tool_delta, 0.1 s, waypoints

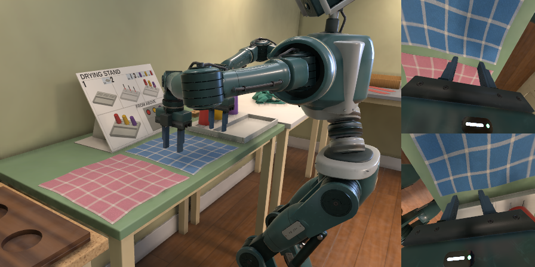R 78 369 1213, 1 100 0, -82 1 58, 46. L -76 369 984, -1 100 0, 82 1 -58, 46. Base. Camera 436, 1 31 95, 100 -3 0

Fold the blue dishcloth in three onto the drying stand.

R501500546500501499500 L501501545499500497500 B500500500
